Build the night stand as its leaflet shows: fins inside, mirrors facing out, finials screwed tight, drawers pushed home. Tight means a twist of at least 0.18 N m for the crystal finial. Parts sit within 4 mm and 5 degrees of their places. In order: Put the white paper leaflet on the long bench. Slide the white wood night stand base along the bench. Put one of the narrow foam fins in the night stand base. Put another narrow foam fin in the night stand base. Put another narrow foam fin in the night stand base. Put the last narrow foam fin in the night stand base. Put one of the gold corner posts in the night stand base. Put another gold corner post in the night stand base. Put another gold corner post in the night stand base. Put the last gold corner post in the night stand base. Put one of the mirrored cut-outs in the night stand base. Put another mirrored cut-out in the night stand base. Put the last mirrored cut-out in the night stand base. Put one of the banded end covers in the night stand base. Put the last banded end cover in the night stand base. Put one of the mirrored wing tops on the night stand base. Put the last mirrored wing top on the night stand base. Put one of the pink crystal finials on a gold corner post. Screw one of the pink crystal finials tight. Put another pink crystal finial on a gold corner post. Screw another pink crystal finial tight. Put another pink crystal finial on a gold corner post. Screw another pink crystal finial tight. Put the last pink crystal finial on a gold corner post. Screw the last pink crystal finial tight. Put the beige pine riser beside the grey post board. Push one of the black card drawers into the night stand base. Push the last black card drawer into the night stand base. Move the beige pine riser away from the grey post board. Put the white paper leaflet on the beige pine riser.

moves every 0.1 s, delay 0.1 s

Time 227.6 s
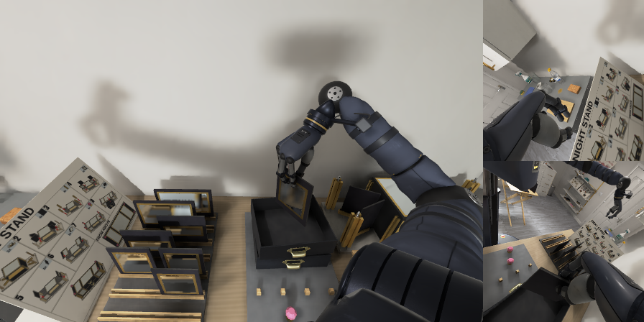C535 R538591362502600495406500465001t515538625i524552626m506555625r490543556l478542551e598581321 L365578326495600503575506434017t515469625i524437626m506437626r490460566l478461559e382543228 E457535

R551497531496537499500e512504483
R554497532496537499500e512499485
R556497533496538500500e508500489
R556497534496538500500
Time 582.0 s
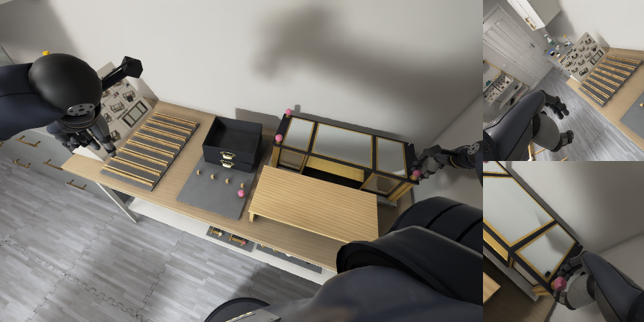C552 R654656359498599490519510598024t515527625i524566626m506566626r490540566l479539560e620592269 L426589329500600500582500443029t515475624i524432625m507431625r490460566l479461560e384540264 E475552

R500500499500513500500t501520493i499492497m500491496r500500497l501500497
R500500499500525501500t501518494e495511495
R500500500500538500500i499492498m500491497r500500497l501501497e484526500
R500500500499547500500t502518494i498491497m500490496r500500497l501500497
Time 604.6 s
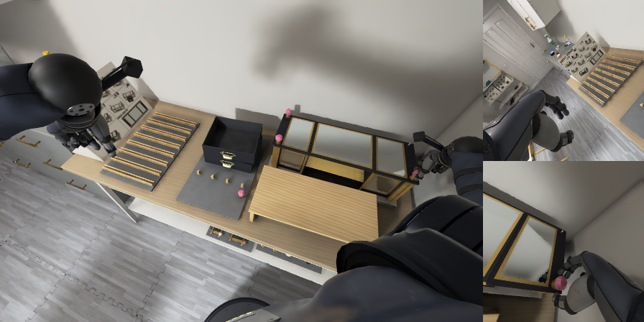C552 R654657359494599491557511581037t515521624i524572625m506573625r490541565l479539559e612603270 L426589329500600500582500443029t515475624i524432625m507431625r490460566l479461560e384540264 E475552

R501499501501474500500t501505499i499497499m500498499
R500500501501486500500t500501500i499498500m500499500
Rt500499500i499499500m500499500
R500499500500505501500t501512498i499493499m500493499r500500499l501500499
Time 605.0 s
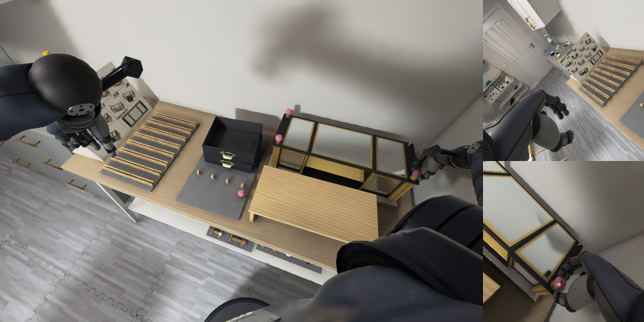C552 R654657359498599490519511598027t515526624i523567625m506568625r490541566l478539560e615599270 L426589329500600499582500443029t515475624i524432625m507431625r490460566l479461560e384540264 E475552

R500499499500514500500t502523493i499488497m500488496r500500497l501500497
R500500499500527500500t502525491i499487496m499488495
R500500500500539500500t503524491i498486495m499487495r500500497l500500497
R500500500500547500500r500500497
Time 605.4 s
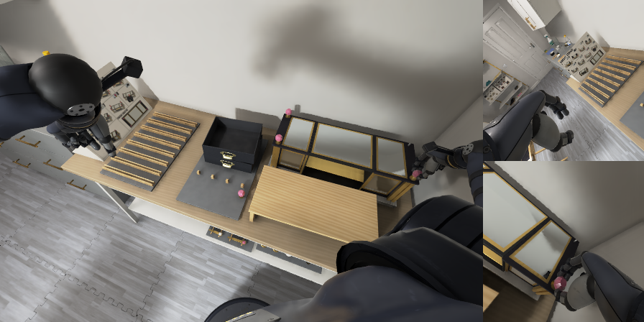C552 R654657359496599490539511592020t515530624i524565625m506565625r490541563l479540557e614601269 L426589329500600500582500443029t515475624i524432625m507431625r490460566l479461560e384540264 E475552

R500500500500551500500t503525491i498485496l500500498
R500500500499553500500t504527490i498484495m500487495r500500497l501501498
R500499500499554500500t504526490i498485495m500488495l501501498
R500500500499554500500t504524491i497487496m500489496r499501497l500501498
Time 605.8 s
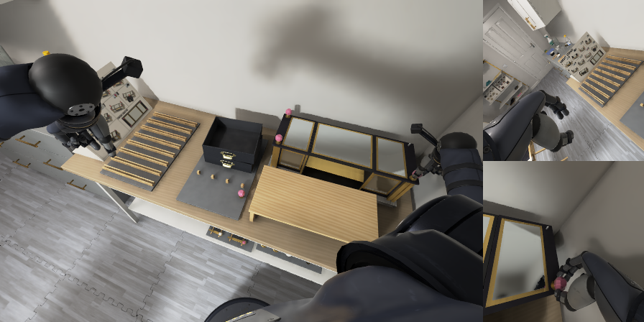C552 R654657359490599496590511543019t514530624i525564625m506564625r491540560l479540554e609607274 L426589329500600500582500443029t515475624i524432625m507431625r490460566l479461560e384540264 E475552

R500500500499553500500t504523492i497488496m500490496l500500498
R500499500499553500500t505521492i497489496l500500498
R501499500499554500500t505520493m499491496r500501498l500501499
R500499500500546500500i498489497m499491497l500501499
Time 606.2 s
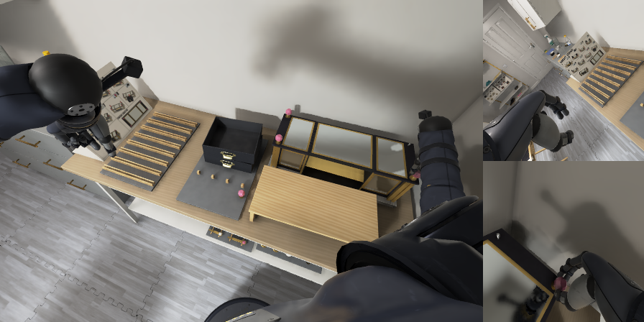C552 R654657359491599505590511457020t514529624i524564625m506564625r490541557l479541552e599605298 L426589329500600500582500443029t515475624i524432625m507431625r490460566l479461560e384540264 E475552

R500499500500531500500r500501499
R500499500499517501500t505521493r500501499
R501499500499507501500
hold
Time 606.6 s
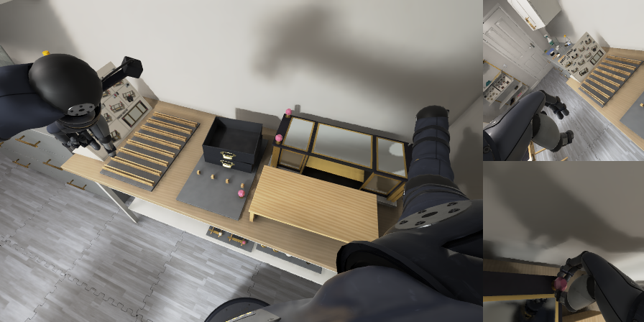C552 R654657359493599507565510425020t514529624i524564626m506564625r490542556l478542551e597599307 L426589329500600500582500443029t515475624i524432625m507431625r490460566l479461560e384540264 E475552

Rt505520494
hold
Rt502510497i499495498m500496498
Rt500500499i500499500m500499500
R501500500501495500500t500499500i500501500m500501500
R500499500501488500500t500498500i500503500m500503500
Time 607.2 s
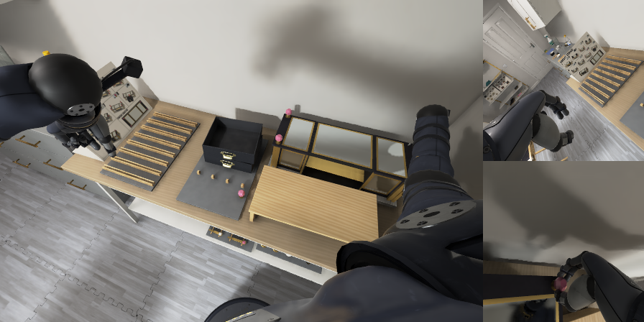C552 R654657359493599507565510425023t514528624i524565626m505565625r490543556l478542551e597600306 L426589329500600500582500443029t515475624i524432625m507431625r490460566l479461560e384540264 E475552

R500500501500475500500t500497500i500504500m500504500
R500501501500460501500t501494500i500507500m500507500r500499502l500499501e512518461
R500501500500450501500t501495500m501506500r500498506l501497503
R499500498500447500500i500503500m501503500r500499505l500498505
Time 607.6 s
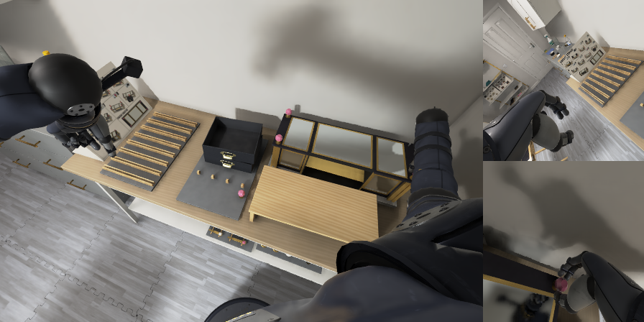C552 R654657359490599504591511461033t514523624i524571626m505571625r490542557l478541551e602607291 L426589329500600499582500443029t515475624i524432625m507431625r490460566l479461560e384540264 E475552

R499499499500447500500r500499503l500499503
R500500500500447501500r500500502l500500502
R500500500501447501500r500500502l501500502
R500500500501447500500r500500502e519487470
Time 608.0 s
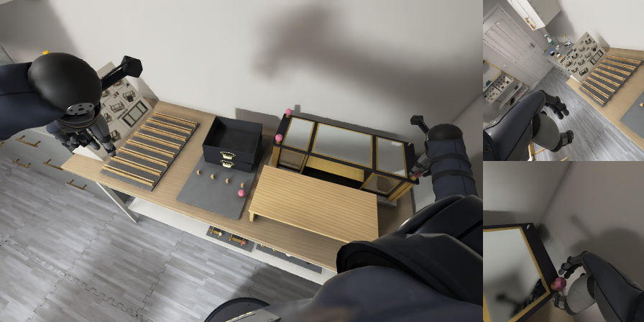C552 R654657359490599496595511528037t515521624i524572626m506573625r490541561l478539555e607607278 L426588329500600500582500443029t515475624i524432625m507431625r490460566l479461560e384540264 E475552

R500500500501448500500r500500502l500500502
R500499500501450501500r500500502l500500502
R500499500501456501500t500506501i500492500m500493500r500500503l500500502
R501499500501468500500t500511501i500489500m500489500
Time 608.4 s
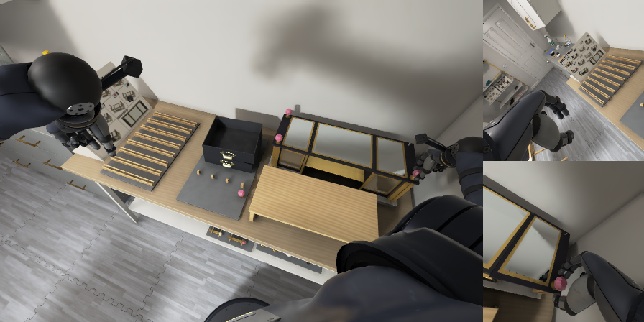C552 R654657359495599490549511586037t515521624i524572626m506573625r490541564l478539558e614601269 L426588329500600500582500443029t515475624i524432625m507431625r490460566l479461560e384540264 E475552

R501500500501481500500t500510500i500494500m500495500
Rm500498500
R500500499500501501500t500507497i499494498m500497498r500500499
R500500499500510500500t501514495i498490497m500493497r500500497l500501498
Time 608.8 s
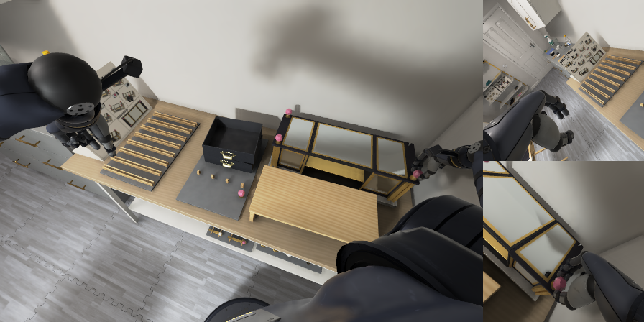C552 R655656359498599490519511598023t515528625i524566626m506566626r490541566l479539559e616598270 L426589329500600500582500443029t515475624i524432625m507431625r490460566l479461560e384540264 E475552

R500501500500521500500t501517494i498488496m499491496l501500497
R500500499500534500500t502520494i498488496m499490496r500500497l501501497
R500500499500543500500t503522493i498487496m499490496r500500497l501501498
R500500499500548500500t503520494i498488497m500491497r500500497l500500498
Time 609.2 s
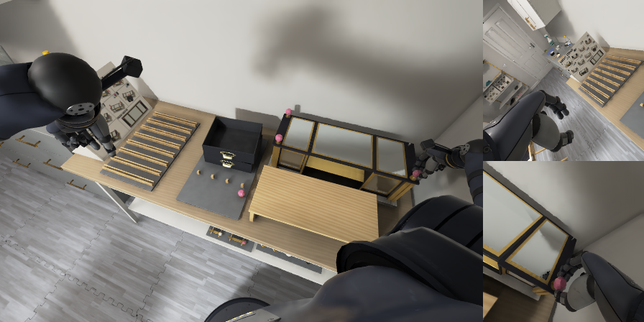C552 R654657359494599491554511584021t514529624i524565625m506564625r490541563l479540556e613602269 L426589329500600500582500443029t515475624i524432625m507431625r490460566l479461560e384540264 E475552

R500500500500551500500t504522492i498487496m500490496r500500497l500500498
R500500500499552500500t504524491i498485495m500489495r500500497l500500498
R500500500499552500500t504525491l500501498
R500500500499552500500i498486496m500489496r500501497l500501498
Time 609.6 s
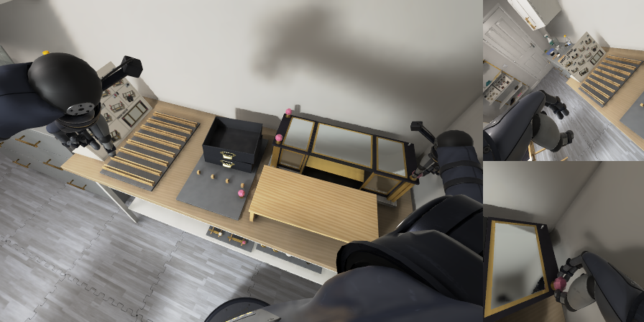C552 R654657359490599498596511525020t514529624i524564625m506564624r490541559l479540554e607607280 L426588329500600500582500443029t515475624i524432625m507431625r490460566l479461560e384540264 E475552

R500499500500551500500t504524492m499490497l500501498
R500499500500551500500t504523492i498488496
R500499500499549500500t504522493m499491496r499501499
R500499500499537501500t505521493i498489496
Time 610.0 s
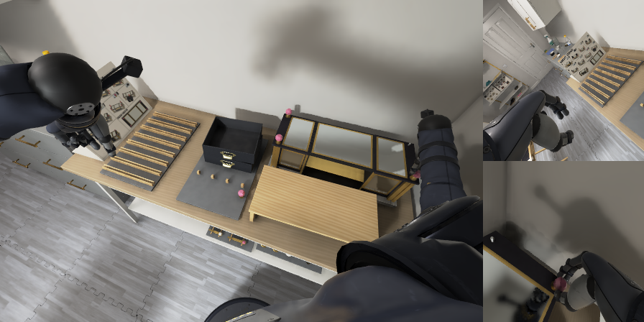C552 R654657359491599506587510452020t513529624i524563626m506564625r490541557l478541551e600604298 L426588329500600500582500443029t515475624i524432625m507431625r490460566l479461560e384540264 E475552

R500499500500522501500t505520494i498490497m500492497r499501499
R500499500500510500500t506519494r500501499
Rt507519494
R500499500500501501500
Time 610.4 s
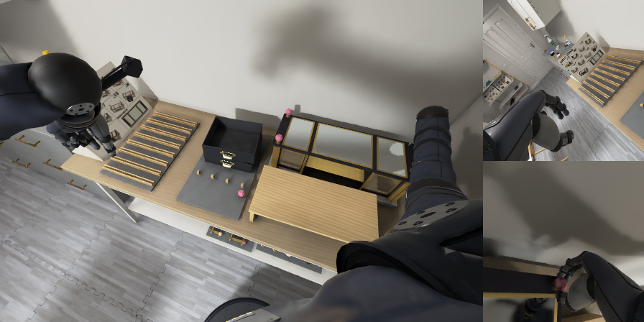C552 R654657359493600507570510429021t512529624i524564625m506565625r490543556l478541551e598601304 L426589329500600500582500443029t515475624i524432625m507431625r490460566l479461560e384540264 E475552

hold
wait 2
Rt507518495
Rt503509498i499495499m500496499
R501500500500498500500t499500500i500501500m500501500
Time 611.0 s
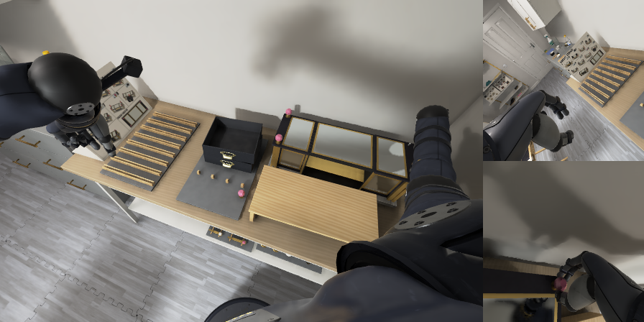C552 R654657359492599507569510429021t513528624i524564626m506565625r490543556l478541551e598600305 L426588329500600500582500443029t515475624i524432625m507431625r490460566l479461560e384540264 E475552

R500500500500491500500t500499500i500502500m500502500
R500500500500483500500t501498500i500503500m500503500
R500500500500469500500t501497500i500504500m500504500e510514468
R500500500501456500500t501494500i500507500m500505500r500499502l500499502
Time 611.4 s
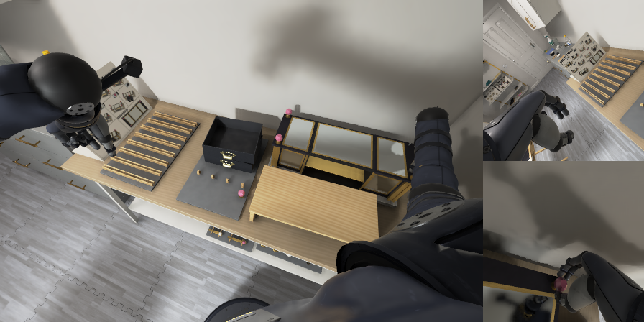C552 R654656359491599505586510450028t513526624i524567626m506568625r490543556l478541551e600604297 L426589329500600499582500443029t515475624i524432625m507431625r490460566l479461560e384540263 E475552

R500500499501450500500t501495500i500505500r500499504l500499503
R500500499500449500500t502497500i499503500r500497505l501497504
R500500500500448500500r500499506l501499505
R499500500500448501500t501500500r500500504
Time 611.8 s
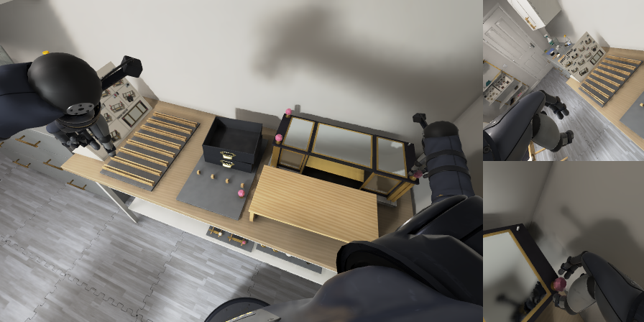C552 R654657359490599498599510512036t514521624i524572626m506572625r490540561l479539555e605607283 L426588329500600500582500443029t515475624i524432625m507431625r490460566l479461560e384540264 E475552

R499500500501449501500r500501503l500500503e518488470
R500500500501449500500r500500502
R501500500501451500500r500500502l500500502
R501499500501453501500t501503500i500496500m500497500r500499502
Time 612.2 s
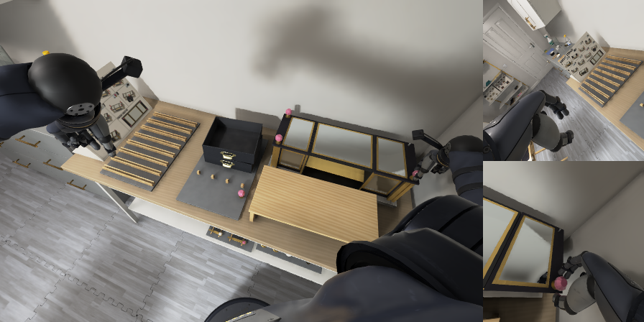C552 R654657359494599491563511577037t514521624i524573626m506572625r490541565l479539559e612603270 L426589329500600500582500443029t515475624i524432625m507431625r490460566l479461560e384540264 E475552

R501499500501463501500t501511500i500494500m500489500
R501499501501475500500i500493500m500493500
R500500501501487500500t500504500i500493500m500494500
R500500500501497500500t500502499i500497499m500498499
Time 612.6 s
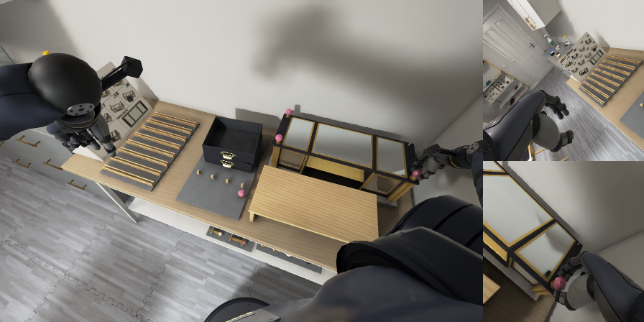C552 R655657359498599489520511597023t516528625i524567626m506565626r490540566l478539560e616598270 L426589329500600500582500443029t515475624i524432625m507431625r490460566l479461560e384540264 E475552

R500500499500507500500t500514496i499493498m500493497r500501498l500500498
R499500499500515501500t501520494i499491497m500492496r500500497l501500497
R499500500500527501500t501518494r500500497e489516498
R500500500500540500500i499491497m500490496r500500497l501501497
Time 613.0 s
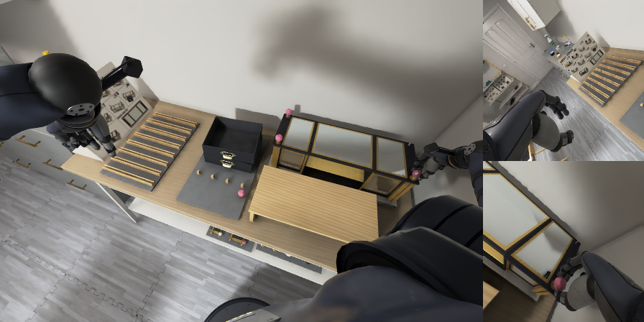C552 R654657359495599491540511591021t513529624i524565625m506565625r490540564l479539557e614601269 L426589329500600500582500443029t515475624i524432625m507431625r490460566l479461560e383540264 E475552

R500500500499549500500t505520494i498490497m499489496r500500497
R500500500499552500500t507522493i498489497m499487495r500500497l500500498
R500500499499553500500t508525492i498489497m499486495r500500497l500500498
R500499499499554499500t510524492l500500498
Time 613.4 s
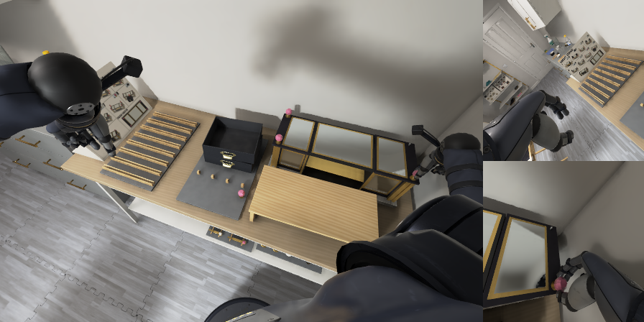C552 R654657359489599496591511541019t510530623i525564625m506564625r490540560l479540554e608607275 L426588329500600500582500443029t515475624i524432625m507431625r490460566l479461560e384540264 E475552

R500499500499554499500t511522493m500488496r500501497l500501498
R500499500499554500500t513521493i497491497l500501498
R500499500499545500500t515519494i497492497m500489495
R500499499499531500500t516517495i497494498m499490496r499501499l500501499
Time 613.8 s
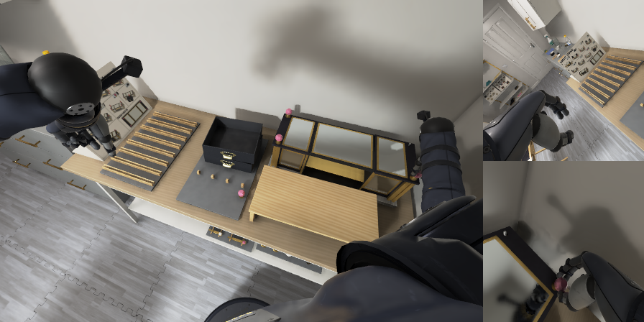C552 R654657359490599503596511475018t507531623i525562625m507565626r490541557l478541552e602608287 L426588329500600500582500443029t515475624i524432625m507431625r490460566l479461560e384540264 E475552

R500499498499517500500t516516495i497495498l500501499
Rt516516496m499488496r500501499
R500499500500502500500m499490496r500501499
Rt514517495i498492498r500502499
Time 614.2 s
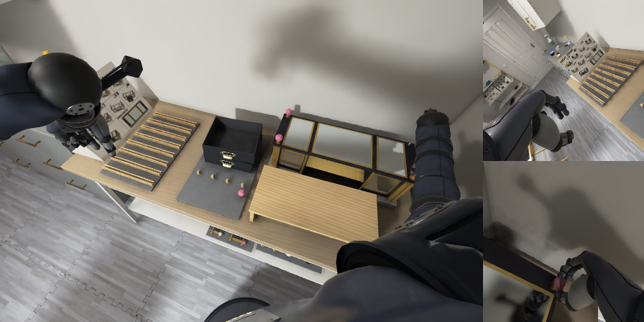C552 R654657359491599504589510455019t511530624i524564625m506562625r490542556l478542551e600606296 L426588329500600500582500443029t515475624i524432625m507431625r490460566l479461560e384540264 E475552

Rt511517495m500494498
Rt506508498i499496499m500497499r499500500
Rt500499500i501500500m501500500r500499500
Rt500498500i500502500m500502500
Rt501497500i500503500m500503500
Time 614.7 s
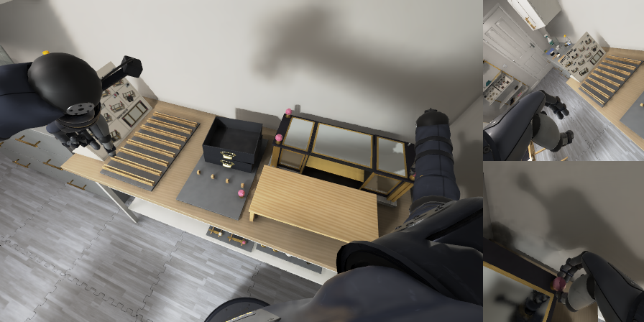C552 R654657359491599504589510455022t509528624i524566625m506563625r490542556l478542551e599606296 L426588329500600500582500443029t515475624i524432625m507431625r490460566l479461560e384540264 E475552

Rt501497500i499504500m500504500
Rt503492500i500508500m500510500r500498502l500499502
Rt503493500i500506500m501511500r500499503l500499503
Rt503495500i500504500m501508500r500499507l501498506
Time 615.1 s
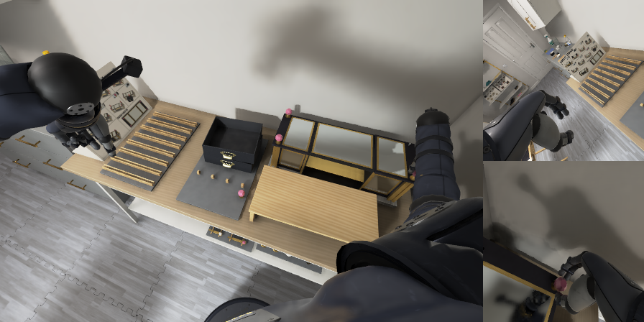C552 R654657359491599504589510455037t512521624i524573625m506573625r490541558l478541553e599606296 L426589329500600500582500443029t515475624i524432625m507431625r490460566l479461560e384540264 E475552

Rt502498500m500502500l500499504
Rm500499500l500500503
R500500500r500500502l500500502
Rr500500502
Rr500500502
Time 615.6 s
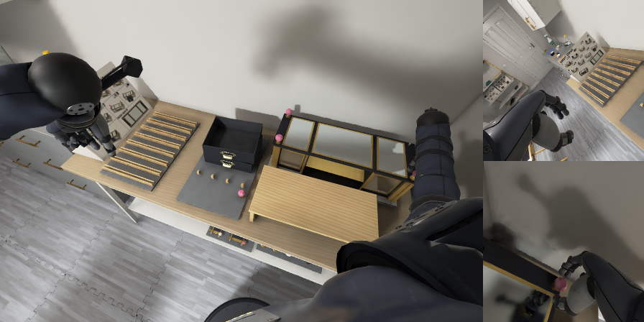C552 R654657359491599504589510455041t514519624i524574625m506574625r490541564l478540558e599606296 L426588329500600500582500443029t515475624i524432625m507431625r490460566l479461560e384540264 E475552

Rt501500500r500500502l501500501
Ri500499500l501499501
Rt501502500m500499500
R500501500501501500500t501508499i500496499m500496499r500500498l500500499
R499501500501496500500t500502500i500498500m500499500r500500499l500500501
R499500499500488500500t500507499i500495499m500496499r500500498l500500499
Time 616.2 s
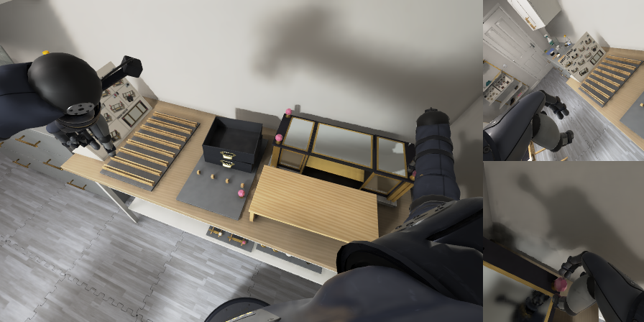C552 R654657359491599505589511455034t515523623i524571625m506572625r490540565l479539559e599606295 L426588329500600500582500443029t515475624i524432625m507431625r490460566l479461560e384540264 E475552

R500500499500478500500t500498501i500501501m500500501r500500501l500500501
R500500500500470500500
R500500500500466500500t500496501
R500500500501465500500t499500500i500498500m500499500
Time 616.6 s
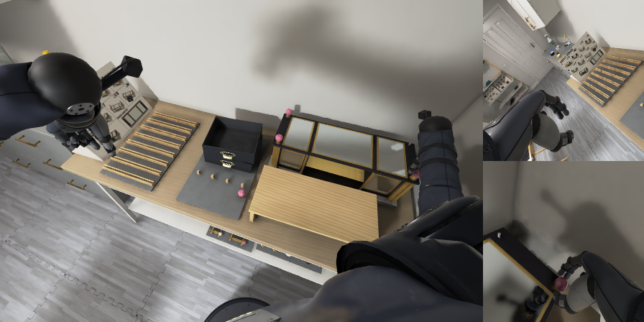C552 R654657359490599501599510489035t515522624i524572626m506572625r490540566l479539560e603609285 L426588329500600500582500443029t515475624i524432625m507431625r490460566l479461560e384540264 E475552

R500500500501469500500t500509500i500493500m500495500
R499500500500477500500t500510500m500495500
R499500500500486500500t500505500i500493500m500495500
Rt500498500i500498500m500495500
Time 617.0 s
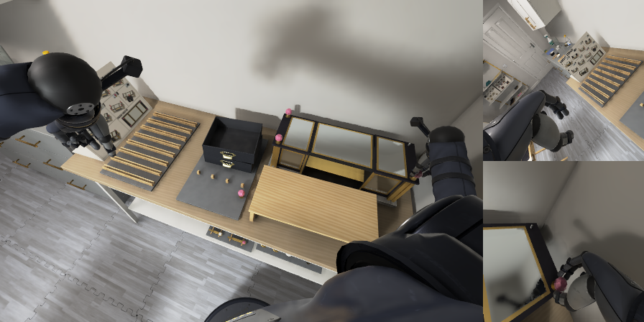C552 R654657359490599497595510529024t515528625i524566626m506567626r490540566l478539560e606609278 L426588329500600500582500443029t515475624i524432625m507431625r490460566l479461560e384540264 E475552

R500500499500504500500t500502499i500496499m500499499
R500500499500513500500t501515496i499492497m500495497r500500499l500500498
R500500499500520500500t502525492i498487496m499490496r500500497l501500497
R500500500500525500500t503528489i498486495m499488495
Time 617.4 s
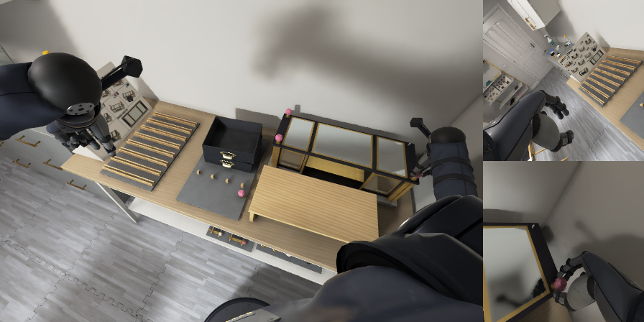C552 R654657359490599498597510523023t515528624i524565626m506566625r490540566l478539559e605609279 L426588329500600500582500443029t515475624i524432625m507431625r490460566l479461560e383540264 E475552

R500499499500525500500r500500497l501501497e494498519
R500499499500522500500t506526490m500487495r500500497
R501499499500514500500t508525491l500500498
R500499499500506500500t510524492m500488495r500500497l500500498
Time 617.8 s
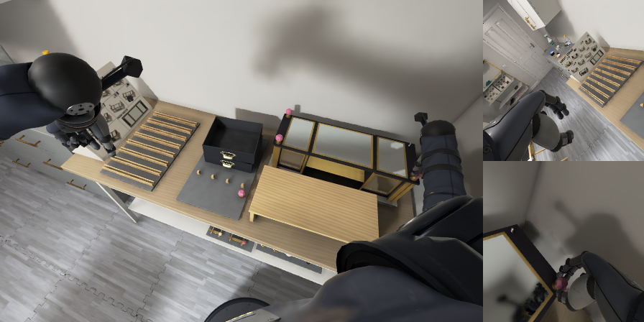C552 R654657359490599502599510487019t509531623i525562625m506566625r490540561l479540555e602609287 L426589329500600500582500443029t515475624i524432625m507431625r490460566l479461560e384540263 E475552

Rt511523493i497490497m499488496l500500498
Rt512521493m499489496r500501497l500501498
Rt512519494i497491497m499490496r500500498
Rt506509498i498496499m500495499r500500499
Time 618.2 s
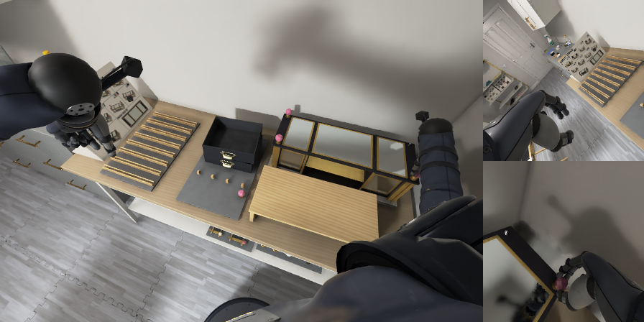C552 R654657359490599502598510484019t510531624i525563625m506566625r490541558l479541553e601609287 L426589329500600500582500443029t515475624i524432625m507431625r490460566l479461560e384540264 E475552

Rt499500500i500500499m501500500r500500501l500499501
Rt500499500i500501500m500501500
Rt500498500i500503500m500503500r500500501
Rt500497500i500504500m500504500
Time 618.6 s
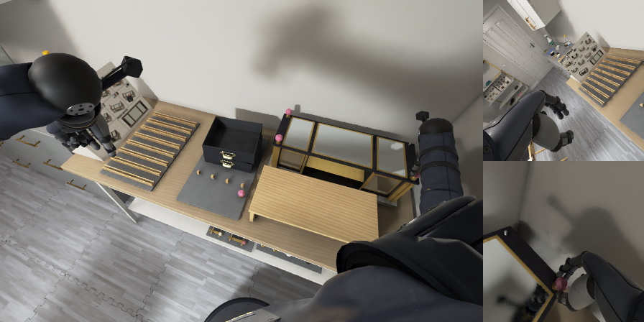C552 R654657359490599502598510484023t509528624i526564625m507567625r490541559l478540553e601609287 L426589329500600500582500443029t515475624i524432625m507431625r490460566l479461560e384540264 E475552

Rt502491500i500509500m500508500r500500502l500500502
Rt504491500i499509500m500505500r500498503l501499502
Rt504494500i499506500r500498503l501498503
Rt503498500i499502500r500500502l501499503
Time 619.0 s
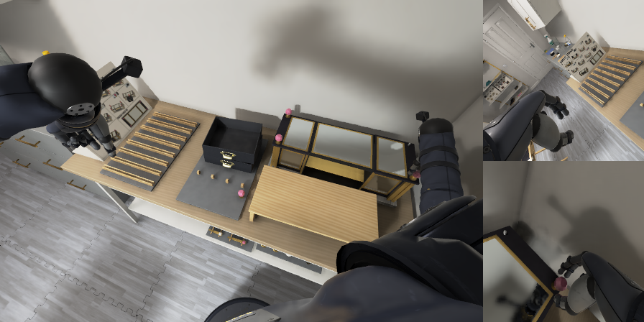C552 R654657359490599502598510484039t512520624i525574625m507574625r491539561l479539555e601609288 L426589329500600500582500443029t515475624i524432625m507431625r490460566l479461560e384540264 E475552

Ri499500500r500500502l500500502
R500495500t501500500
R500488500r500500502l500500501
R500480499l500500501
